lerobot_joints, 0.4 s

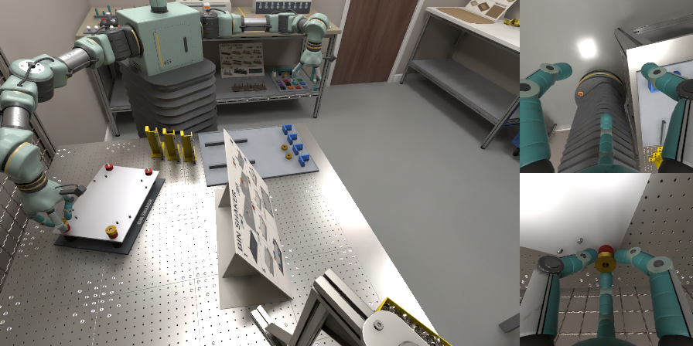R joints 103 60 -124 45 -98 95 -165, 492 -640 92, -1 1 -100, 45 -89 -1, 26, tips 0 -21 147, 18 10 146, -19 10 146. L joints 89 63 -75 92 -138 131 -32, 487 424 178, 0 1 -100, 97 -23 0, 94, tips 0 55 146, 47 -27 147, -47 -27 147. Torso joints 320. Base. Camera 1191 -611 767, -49 53 -69, 70 72 6
{"right_j1.pos": 102.7, "right_j2.pos": 60.4, "right_j3.pos": -123.7, "right_j4.pos": 44.5, "right_j5.pos": -97.7, "right_j6.pos": 95.2, "right_j7.pos": -165.4, "right_grip.pos": 18, "right_thumb_x.pos": 0.0, "right_thumb_y.pos": -21.4, "right_thumb_z.pos": 147.0, "right_index_x.pos": 17.7, "right_index_y.pos": 10.0, "right_index_z.pos": 146.4, "right_middle_x.pos": -18.5, "right_middle_y.pos": 10.4, "right_middle_z.pos": 146.3, "left_j1.pos": 88.7, "left_j2.pos": 62.9, "left_j3.pos": -74.5, "left_j4.pos": 92.4, "left_j5.pos": -138.3, "left_j6.pos": 131.1, "left_j7.pos": -31.7, "left_grip.pos": 66, "left_thumb_x.pos": 0.0, "left_thumb_y.pos": 55.3, "left_thumb_z.pos": 146.5, "left_index_x.pos": 47.3, "left_index_y.pos": -27.4, "left_index_z.pos": 146.5, "left_middle_x.pos": -47.1, "left_middle_y.pos": -27.3, "left_middle_z.pos": 146.7, "t1.pos": 320.5, "forward.pos": 0.0, "left.pos": 0.0, "turn_left.pos": 0.0}

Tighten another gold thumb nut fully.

{"right_j1.pos": 102.0, "right_j2.pos": 61.2, "right_j3.pos": -121.6, "right_j4.pos": 45.0, "right_j5.pos": -98.9, "right_j6.pos": 95.6, "right_j7.pos": -119.8, "right_grip.pos": 6, "right_thumb_x.pos": 0.0, "right_thumb_y.pos": -11.9, "right_thumb_z.pos": 143.0, "right_index_x.pos": 6.9, "right_index_y.pos": 3.9, "right_index_z.pos": 141.4, "right_middle_x.pos": -8.6, "right_middle_y.pos": 5.2, "right_middle_z.pos": 141.4, "left_j1.pos": 88.6, "left_j2.pos": 63.0, "left_j3.pos": -74.5, "left_j4.pos": 92.5, "left_j5.pos": -138.3, "left_j6.pos": 131.1, "left_j7.pos": -31.6, "left_grip.pos": 66, "left_thumb_x.pos": 0.0, "left_thumb_y.pos": 55.3, "left_thumb_z.pos": 146.4, "left_index_x.pos": 47.9, "left_index_y.pos": -27.8, "left_index_z.pos": 146.5, "left_middle_x.pos": -46.8, "left_middle_y.pos": -27.4, "left_middle_z.pos": 145.9, "t1.pos": 320.5, "forward.pos": 0.0, "left.pos": 0.0, "turn_left.pos": 0.0}
